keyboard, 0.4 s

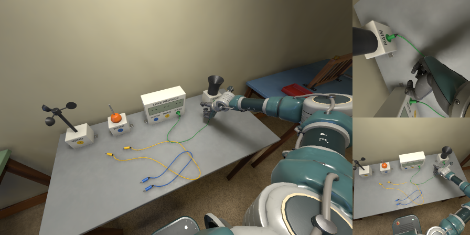R 161 564 592, -67 39 63, 50 87 -1, 11, tips 17 28 106, 17 66 108, 6 43 74, -10 41 66, -21 40 59. Base. Head -24 48. Camera 647, 0 74 67, 100 0 0

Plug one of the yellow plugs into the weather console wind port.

> a58 r7 s33 k10 e15 j28 little 0 -1 1
